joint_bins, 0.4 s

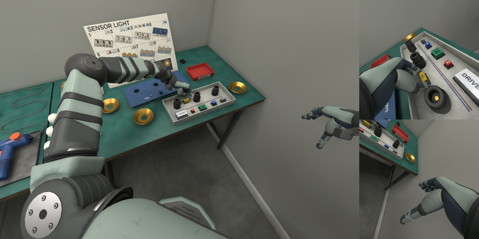R joints 163 -12 -34 121 -42 -12 -15, 469 -253 192, 0 0 -100, 97 23 0, 81, tips 13 -10 103, 18 89 104, 3 90 105, -11 90 102. L joints 111 34 33 71 1 -38 -54, 601 188 20, -21 -28 -94, -77 64 -2, 11, tips 14 -24 104, 15 -57 105, 5 -38 53, -9 -36 47. Torso joints 623. Base. Head 22 54. Camera 122 28 547, 54 22 -81, 37 -93 0

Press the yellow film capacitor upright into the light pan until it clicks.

128 128 128 128 128 128 128 255 128 128 128 128 128 128 128 128 128 128 128 128 128 128 128 128 128 128 128 38 125 143 133 127 112 133 128 128 128 128 128 128 128 128 128 128 128 128
